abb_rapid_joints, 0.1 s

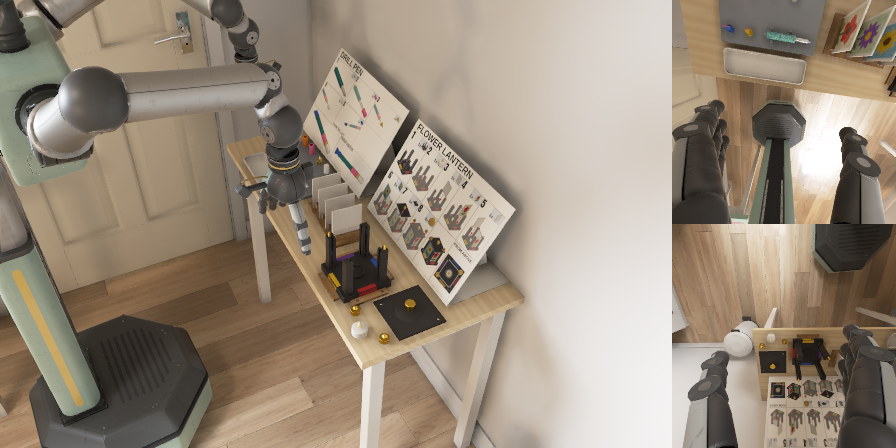R joints -5 127 -3 105 -70 33 22, 411 -528 357, 0 0 -100, 0 100 0, 126, tips 0 -75 145, 23 74 147, 0 74 147, -23 74 147. L joints 117 2 -117 81 -69 30 -102, 558 -9 282, 0 0 -100, 0 -100 0, 126, tips 0 76 145, 23 -74 147, 0 -74 147, -23 -74 147. Torso joints 759. Base. Camera 26 -1395 1209, 37 64 -67, 87 -50 0
T_ROB_R: MoveAbsJ [-5.0,127.0,-3.4,105.2,-70.0,32.9,21.8], vmax, fine, tool0;
T_ROB_R: g_MoveTo 126.1;
T_ROB_R: Set_thumb [0.0,-75.3,145.1];
T_ROB_R: Set_index [23.0,73.6,146.7];
T_ROB_R: Set_middle [0.0,73.6,146.7];
T_ROB_R: Set_ring [-23.0,73.6,146.7];
T_ROB_L: MoveAbsJ [116.5,2.4,-116.9,81.3,-68.5,29.9,-101.6], vmax, fine, tool0;
T_ROB_L: g_MoveTo 126.1;
T_ROB_L: Set_thumb [0.0,75.8,144.9];
T_ROB_L: Set_index [23.0,-74.1,146.5];
T_ROB_L: Set_middle [0.0,-74.1,146.5];
T_ROB_L: Set_ring [-23.0,-74.1,146.5];
Set_torso [759.4];
Set_base [0.0,0.0,0.0];

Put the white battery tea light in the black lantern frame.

T_ROB_R: MoveAbsJ [-5.6,127.0,-3.3,104.6,-69.8,33.0,21.4], vmax, fine, tool0;
T_ROB_L: MoveAbsJ [116.4,1.8,-117.2,80.4,-68.6,30.3,-102.0], vmax, fine, tool0;
Set_base [10.5,-18.8,-0.7];
